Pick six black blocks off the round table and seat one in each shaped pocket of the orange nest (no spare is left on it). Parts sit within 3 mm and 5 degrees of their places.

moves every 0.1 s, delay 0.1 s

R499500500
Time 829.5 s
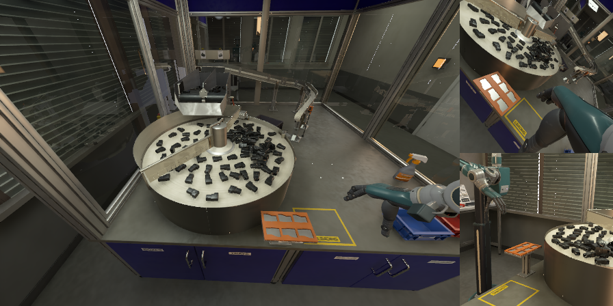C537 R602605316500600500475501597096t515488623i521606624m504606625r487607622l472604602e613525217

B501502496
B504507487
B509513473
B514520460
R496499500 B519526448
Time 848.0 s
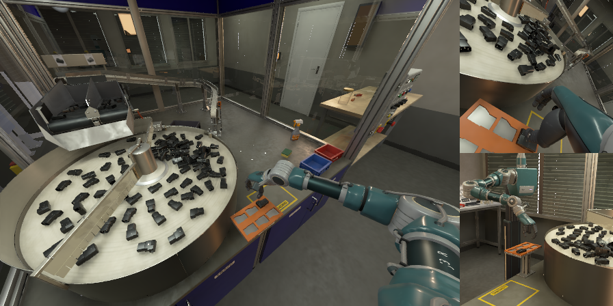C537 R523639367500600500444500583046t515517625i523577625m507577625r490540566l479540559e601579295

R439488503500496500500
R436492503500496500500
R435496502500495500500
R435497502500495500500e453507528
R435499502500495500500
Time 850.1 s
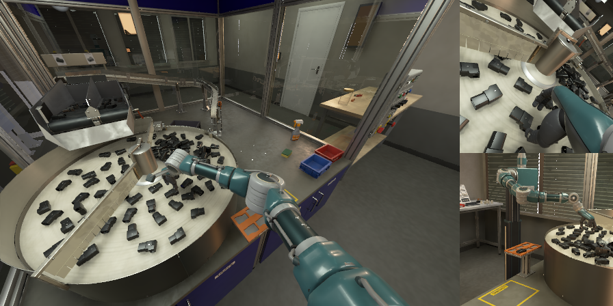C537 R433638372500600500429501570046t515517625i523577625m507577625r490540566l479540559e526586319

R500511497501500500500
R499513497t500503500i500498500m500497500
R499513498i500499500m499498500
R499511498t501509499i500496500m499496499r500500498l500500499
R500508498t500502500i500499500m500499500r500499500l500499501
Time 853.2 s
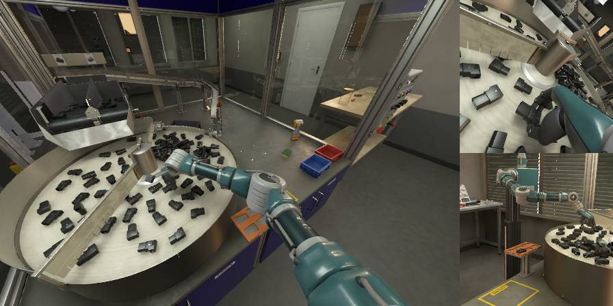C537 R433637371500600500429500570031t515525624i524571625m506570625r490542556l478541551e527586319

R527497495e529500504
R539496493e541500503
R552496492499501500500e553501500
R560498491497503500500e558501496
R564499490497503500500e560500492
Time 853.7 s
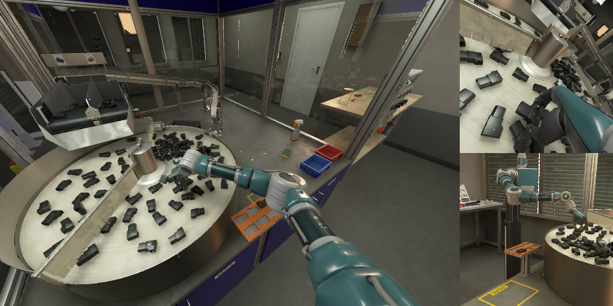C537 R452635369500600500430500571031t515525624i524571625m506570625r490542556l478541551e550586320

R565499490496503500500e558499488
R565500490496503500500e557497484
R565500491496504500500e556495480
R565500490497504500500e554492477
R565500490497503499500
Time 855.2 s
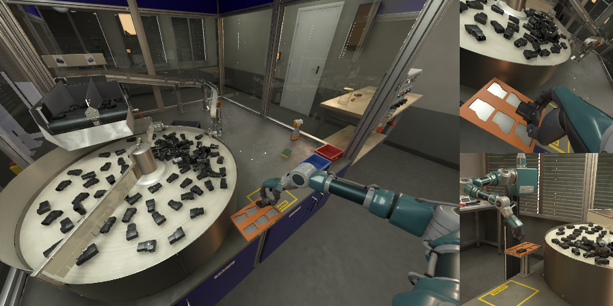C537 R550649356497599484443511582031t515525624i524571625m506570625r490542556l478541551e612573281

R510525497e499502501
R503522499
R499514499
R499509498
hold
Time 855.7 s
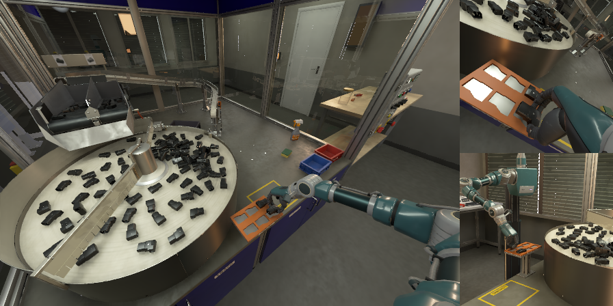C537 R554658355497599484443511581031t515525624i524571625m506570625r490542556l478541551e612575281

hold
R499499499
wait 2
R499501499
R500503499
R500505499
R499504500
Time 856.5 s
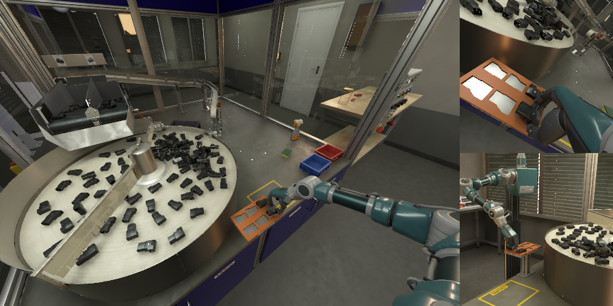C537 R554660356497599484443511581031t515525624i524571625m506570625r490542556l478541551e612576282

R499503500501501500500
R499502501503501499500
R500502498508500498500
R499502495512500499500t500512497i499494499m500495499r500501500
R499501495509500500500t500504499i500498500m500498500
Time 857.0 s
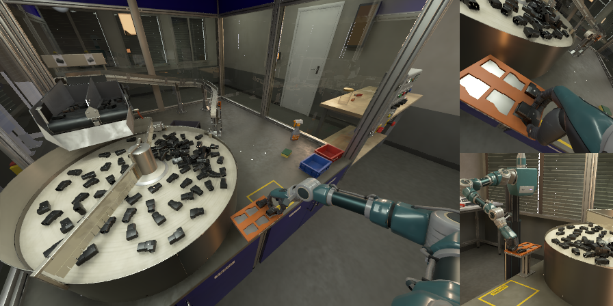C537 R554662356498600492444506582031t515525624i524571625m506570625r490542556l478541551e613575280

R499500496504500500500t500499500i500501500m500501500r500499500
Rt500499500i500501500r500499500
Rt500499500i500502500m500502500
Rt500498500i500502500m500502500
Rt500495500i500505500m500505500r500500501l500499501
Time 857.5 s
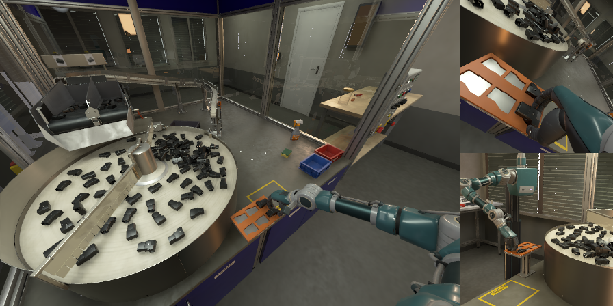C537 R554662356498600498444501583036t515522624i524573625m506573625r490542556l478541551e613575279

Rt500495500i500503500m500504500r500498503l501498503
Rt500496500i500502500r500499505l501498505
R499499499
R499496499r500500503
R499491498r500500502l500500502
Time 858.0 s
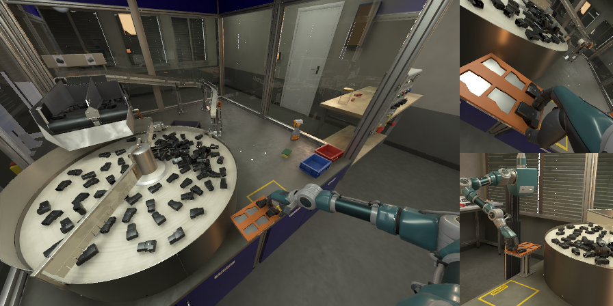C537 R554662356498600497444501583045t515517624i524577625m506577625r490541561l479539556e613575279

R499483498r500500502
R497477498r500500502l500500502
R489475495r500500502
R478476491500501500500r500500502l500500502
R463479485500502500500r500500502
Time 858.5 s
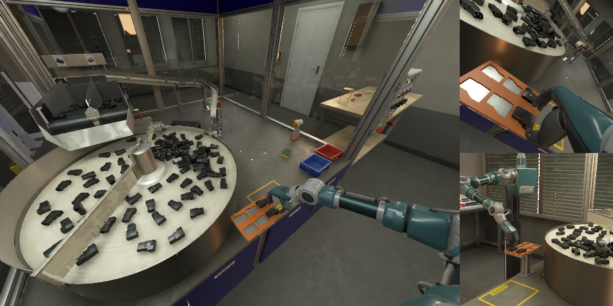C537 R551652355498600498444501583045t515517624i524577625m506577625r490540564l479539558e615572277

R450482481500503499500
R442483478500504499500
R438484477500506499500
R437484476500506500500
R437485476500506500500e470524531
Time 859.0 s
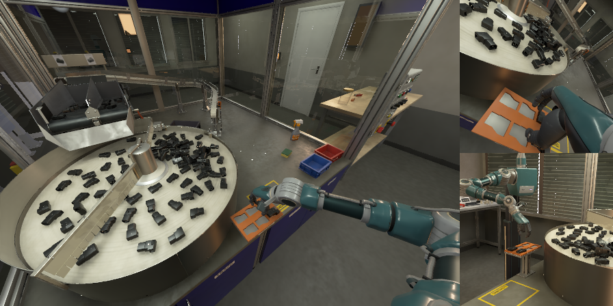C537 R524643345499600498450501587045t515517624i524577625m506577625r490540566l478539560e607580287

R437487476500506499500e463526534
R436490476501506499500e454530535
R436492476501506499500e446531534
R436493476500506499500e440528532
R436495475500506499500e434526528
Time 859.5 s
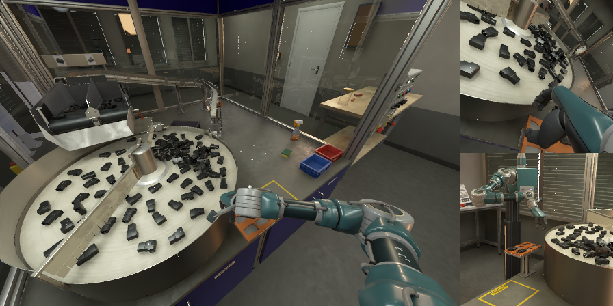C537 R489637332499600499462501592045t515517624i524577625m506577625r490540566l478539560e582595304

R436498475500506499500e429523523
R436499476501506500500e427519516
R436499476501506500500e425515510
R436500476501506499500e424512503
R437501476500506499500e426508498
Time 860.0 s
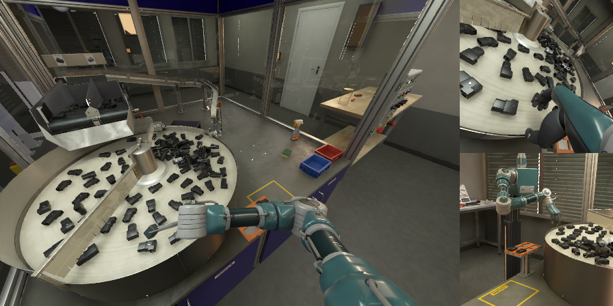C537 R459636321500600500471500596045t515517624i524577625m506577625r490540566l478539560e544605312

R442502478500504500500
R450503481500503500500
R462503485
R473503489
R484503493
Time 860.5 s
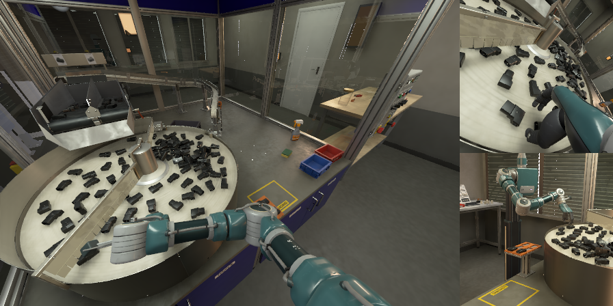C537 R434638312501600499477501597045t515517624i524577625m506577625r490540566l478539560e519606307

R492502496
R497500498
hold
hold
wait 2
R501500499
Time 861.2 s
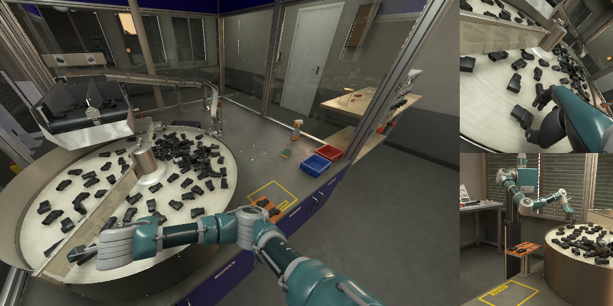C537 R431638311500600499477501597045t515517624i524577625m506577625r490540566l478539560e517606307

hold
hold
hold
R500503499501500500500
R499506499
R499510499501501500500
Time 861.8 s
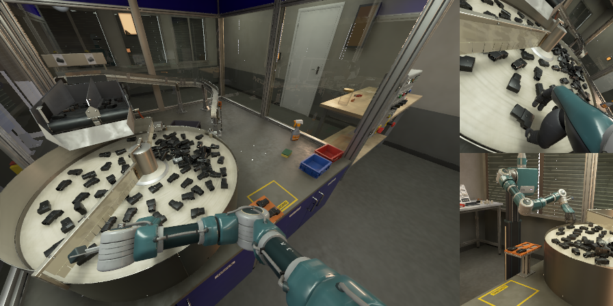C537 R431640311500600500477500597045t515517624i524577625m506577625r490540566l478539560e517607306

R500512499t500502500i500497500m500497500e502502499
R500512499t501504500i500498500m500498500
R500510499t500502500i500498500m500498500
R500507499t500504500i500497500m500498500
R500504499t500500501i500499500m500499500
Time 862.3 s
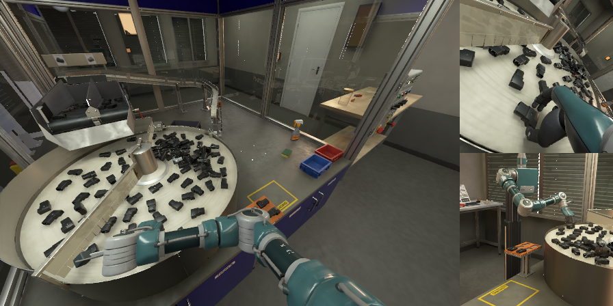C537 R431645311500600501478499597039t515520624i524574625m506574625r490540566l478539560e518609305

R500502499
Rt500499500i500501500
hold
Rt500504500i500497500m500497500
Rt500505500i500495500m500495500
Rt500505500i500495500m500495500
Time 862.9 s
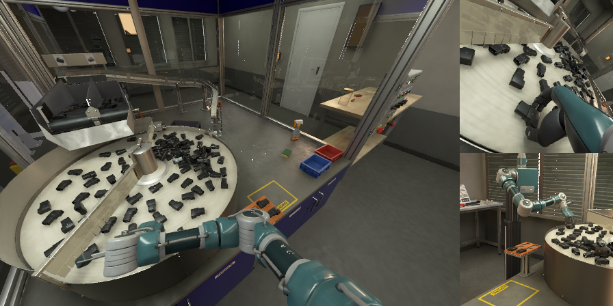C537 R431646311500600501478499597035t515522625i524572626m506572625r490540566l478539560e518609305

Rt500501500i500499500m500495500
Rt500507498i500497499m500498499r500500499
Rt501514497i499494499m500496498r500500497l501500498
Rt502520495i499492498m500493497
Rt502518496i499491498r500500497l501501497
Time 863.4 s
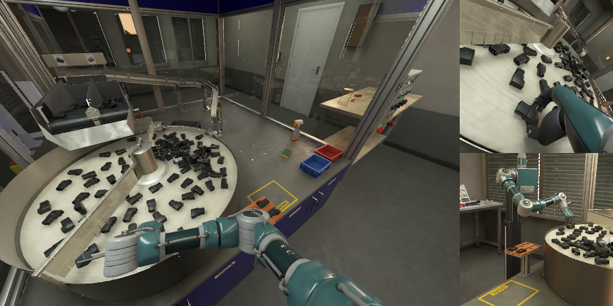C537 R431646311500600501478499597031t515524624i524570626m506570625r491540564l479539558e518609305

Ri499490498m500491497r500500497
R500497499l500500498
R500493499r499500497l500500498
R499488499
R499484499r500501497l500501498
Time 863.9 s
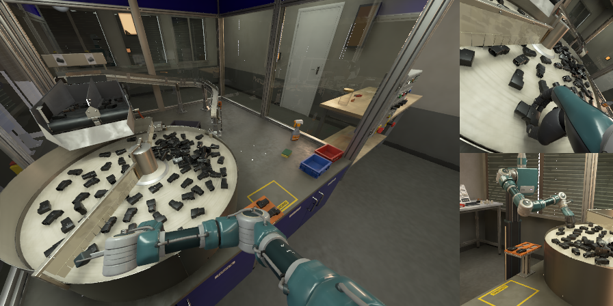C537 R431643311500600501478499597031t515524624i524570626m506569625r490540560l479540555e517608306

R500483499
R500485499r500501498l500501498
R500489499
R500493499
Rr500501499l500501499
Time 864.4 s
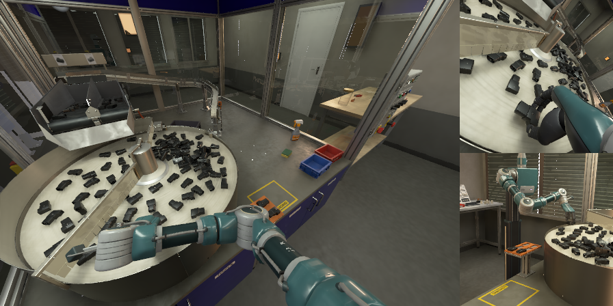C537 R431637311500600501478499597031t515524624i524570626m506569625r490541557l478541552e516606307

hold
hold
R505499500
R512498502
R524497507e525499509
R535497510500499501500e537498511
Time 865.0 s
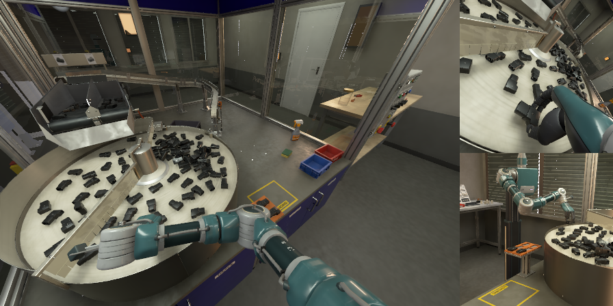C537 R434636312500600501478499597031t515524624i524570626m506569625r490542556l478542551e521606308

R547497515499497501500e552498511
R555498516498495501500e564497508
R560498518498494501500e572494504
R561499518497493501500e575491498
R560500519497493501500e576487492
